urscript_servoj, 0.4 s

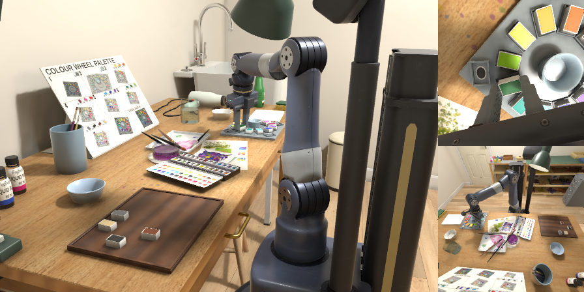R joints 47 11 82 -3 78 -17, 332 -304 36, 7 -14 -99, -50 -86 9, 29. Torso joints 128. Base. Camera -57 970 402, 33 -89 -32, -94 -35 -1
servoj([0.8179, 0.1946, 1.4341, -0.0447, 1.3643, -0.2972])
rq_move(188)
set_torso([0.128])
set_base([0.000, 0.000, 0.0000])

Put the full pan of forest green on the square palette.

servoj([0.8218, 0.2302, 1.3988, -0.0288, 1.4311, -0.2989])
rq_move(209)
set_base([0.000, 0.000, -0.0001])
